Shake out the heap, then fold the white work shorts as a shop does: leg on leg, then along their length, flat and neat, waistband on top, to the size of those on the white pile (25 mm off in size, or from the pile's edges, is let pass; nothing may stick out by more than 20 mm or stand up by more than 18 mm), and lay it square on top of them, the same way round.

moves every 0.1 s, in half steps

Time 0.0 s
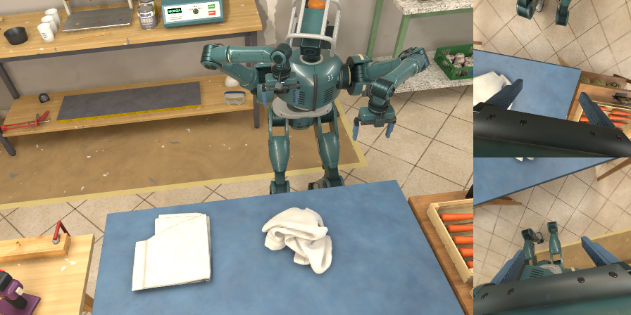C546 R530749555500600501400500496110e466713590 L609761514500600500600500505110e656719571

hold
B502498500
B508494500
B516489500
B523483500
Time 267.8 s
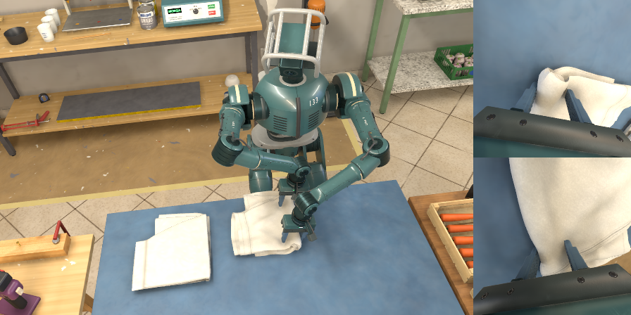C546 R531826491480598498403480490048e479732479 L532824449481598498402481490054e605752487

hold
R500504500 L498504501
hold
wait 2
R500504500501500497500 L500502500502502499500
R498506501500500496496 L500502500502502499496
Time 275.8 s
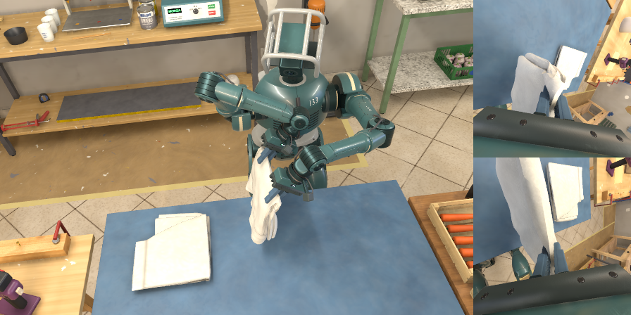C546 R506758486441581493420441488009e469690507 L511759444441580493420440489010e604731489

B501492500
B501489500
B501485500
B501482500
B502479500
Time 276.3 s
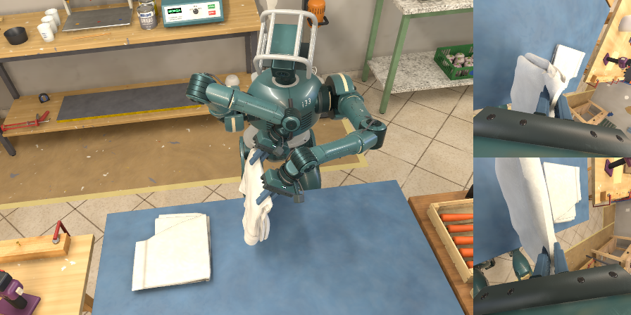C546 R500758485441581493420441488009e462690506 L504759443441580493420440489010e597731488

B502476500
B502473500
B502471500
B502469500
B502467500
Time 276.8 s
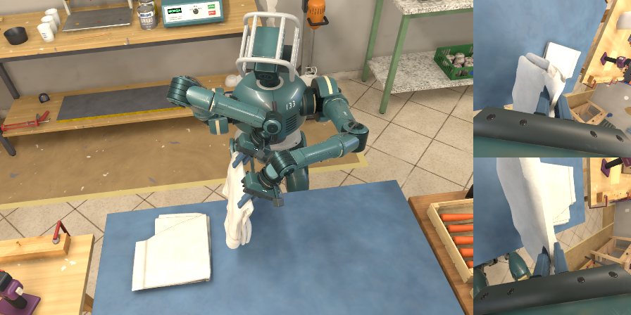C546 R485758483441581493420441488009e447690504 L489759441441580493420440489010e582731485

B503466500
B503464500
B503463500
B503462500
B503462499
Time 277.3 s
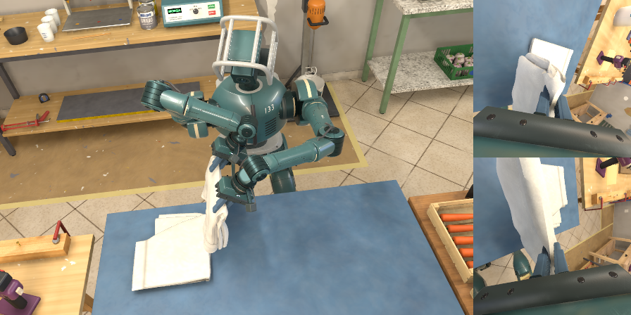C546 R465758479441581493420441488009e427690500 L469759437441580493420441489010e563731482

B503461499
B503461500
B502462500
B502463500
B503464500
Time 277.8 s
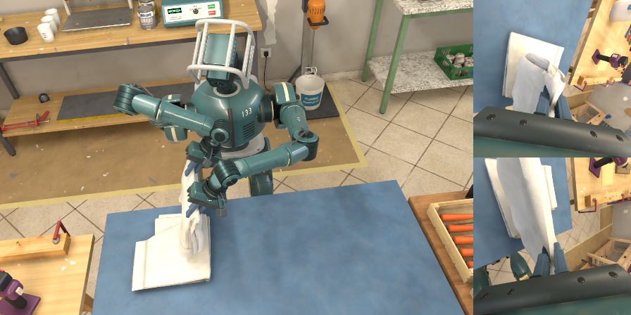C546 R442758476441581493420441489009e406690497 L446759434441580493420441489010e542731479

B503465500
B503467500
B502469500
B502471500
B502473500
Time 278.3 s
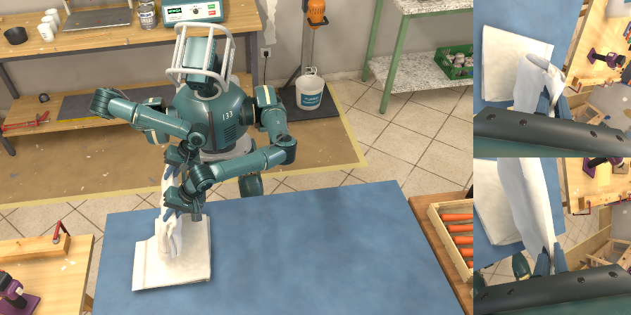C546 R425758473441581493420441488009e389690494 L429759431441580493420441489010e524731476

B502476500
B502479500
B501482500
B501485500
B501488500
